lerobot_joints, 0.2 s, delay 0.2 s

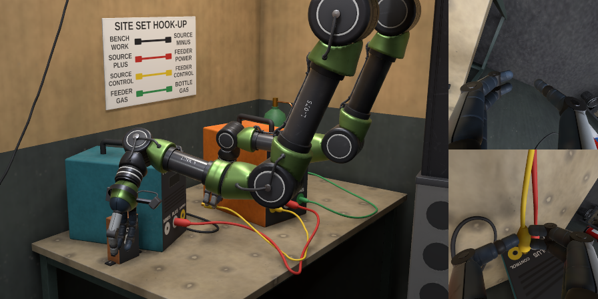R joints -3 12 82 -11 -80 -93, 589 -146 101, 13 49 -86, -23 86 45, 12, tips 0 -14 126, 12 15 129, -12 15 129. L joints 4 14 89 -50 -103 -88, 545 363 173, 5 17 -98, -28 95 15, 35, tips 0 26 145, 12 -25 146, -12 -26 147. Torso joints 754. Base. Camera -267 1376 712, 46 -86 -24, -88 -47 0
{"right_j1.pos": -3.2, "right_j2.pos": 12.5, "right_j3.pos": 81.9, "right_j4.pos": -11.2, "right_j5.pos": -80.3, "right_j6.pos": -93.2, "right_grip.pos": 10, "right_thumb_x.pos": 0.0, "right_thumb_y.pos": -13.9, "right_thumb_z.pos": 126.2, "right_index_x.pos": 11.5, "right_index_y.pos": 14.9, "right_index_z.pos": 129.5, "right_middle_x.pos": -11.5, "right_middle_y.pos": 15.4, "right_middle_z.pos": 129.4, "left_j1.pos": 4.4, "left_j2.pos": 14.4, "left_j3.pos": 88.7, "left_j4.pos": -50.3, "left_j5.pos": -103.3, "left_j6.pos": -88.4, "left_grip.pos": 27, "left_thumb_x.pos": 0.0, "left_thumb_y.pos": 26.3, "left_thumb_z.pos": 145.1, "left_index_x.pos": 11.5, "left_index_y.pos": -25.2, "left_index_z.pos": 146.5, "left_middle_x.pos": -11.5, "left_middle_y.pos": -25.5, "left_middle_z.pos": 146.5, "t1.pos": 754.4, "forward.pos": 0.0, "left.pos": 0.0, "turn_left.pos": 0.0}

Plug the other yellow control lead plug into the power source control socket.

{"right_j1.pos": -2.3, "right_j2.pos": 19.7, "right_j3.pos": 65.1, "right_j4.pos": -9.4, "right_j5.pos": -74.3, "right_j6.pos": -92.0, "right_grip.pos": 0, "right_thumb_x.pos": 0.0, "right_thumb_y.pos": -0.7, "right_thumb_z.pos": 118.8, "right_index_x.pos": 11.5, "right_index_y.pos": 1.0, "right_index_z.pos": 120.7, "right_middle_x.pos": -11.5, "right_middle_y.pos": 1.8, "right_middle_z.pos": 121.5, "left_j1.pos": 4.5, "left_j2.pos": 14.4, "left_j3.pos": 88.7, "left_j4.pos": -50.3, "left_j5.pos": -103.3, "left_j6.pos": -88.4, "left_grip.pos": 27, "left_thumb_x.pos": 0.0, "left_thumb_y.pos": 26.3, "left_thumb_z.pos": 145.1, "left_index_x.pos": 11.5, "left_index_y.pos": -25.1, "left_index_z.pos": 146.5, "left_middle_x.pos": -11.5, "left_middle_y.pos": -24.8, "left_middle_z.pos": 146.8, "t1.pos": 754.4, "forward.pos": -0.2, "left.pos": 0.1, "turn_left.pos": 0.0}
